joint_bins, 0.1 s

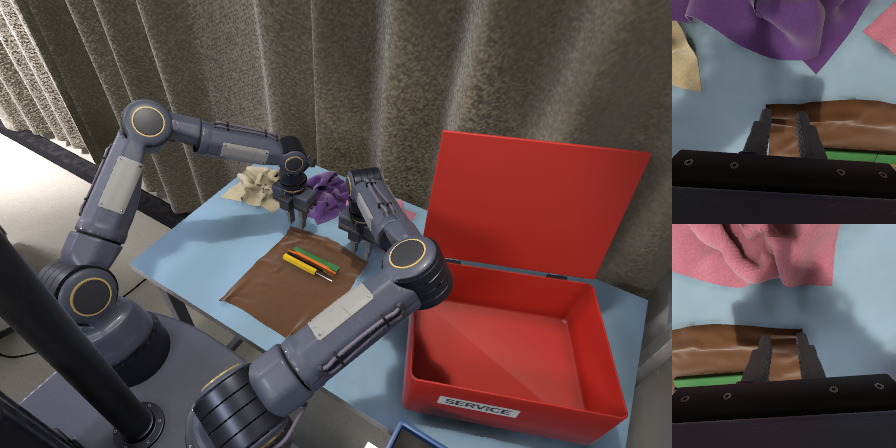R joints 16 63 50 76 -65 77 44, 566 -120 38, 0 0 -100, 1 -100 0, 27. L joints 1 57 27 75 -47 66 41, 563 82 37, 0 0 -100, 0 -100 0, 27. Torso joints 516. Base. Camera -66 -451 868, 59 38 -72, 54 -84 0

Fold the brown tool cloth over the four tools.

129 129 127 130 127 124 130 63 128 129 127 128 127 126 129 63 128 128 128 128
